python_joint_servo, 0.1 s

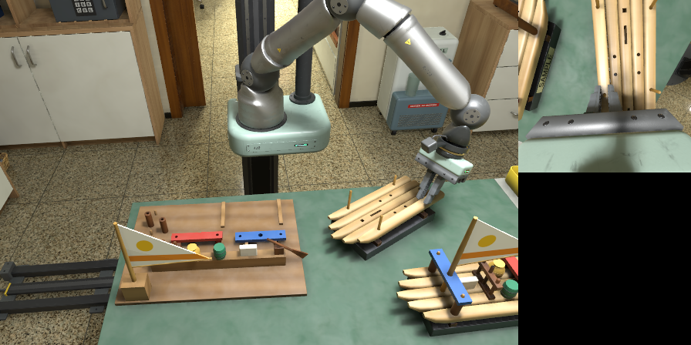R joints -41 41 9 89 -28 60 126, 467 365 99, 16 -28 -95, -88 -48 -1, 11. Torso joints 493. Camera 1148 -72 780, -77 4 -64, 7 100 -3
arm.servo_j([-0.720, 0.712, 0.161, 1.547, -0.484, 1.050, 2.195])
arm.gripper.move(0.011)
torso.move(0.493)

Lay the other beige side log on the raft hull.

arm.servo_j([-0.722, 0.734, 0.156, 1.553, -0.488, 1.025, 2.202])
